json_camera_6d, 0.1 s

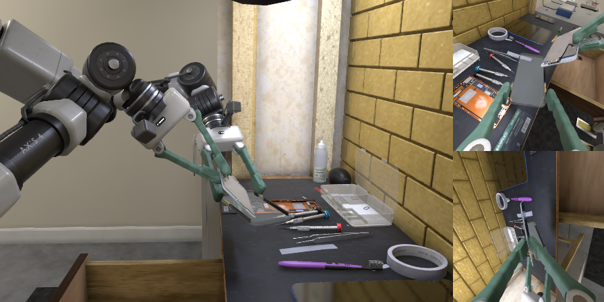R -12 37 704, 69 65 31, -71 70 10, 1. L 27 83 853, 31 78 -54, -91 9 -40, 82. Camera 333, 0 -97 -22
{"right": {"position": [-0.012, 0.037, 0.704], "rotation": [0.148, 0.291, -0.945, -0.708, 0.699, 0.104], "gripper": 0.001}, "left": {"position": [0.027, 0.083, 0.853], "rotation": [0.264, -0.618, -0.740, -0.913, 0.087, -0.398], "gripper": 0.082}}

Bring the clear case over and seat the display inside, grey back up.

{"right": {"position": [-0.011, 0.037, 0.703], "rotation": [0.149, 0.292, -0.945, -0.708, 0.699, 0.104], "gripper": 0.000}, "left": {"position": [0.028, 0.099, 0.823], "rotation": [0.142, -0.609, -0.780, -0.977, 0.039, -0.209], "gripper": 0.073}}
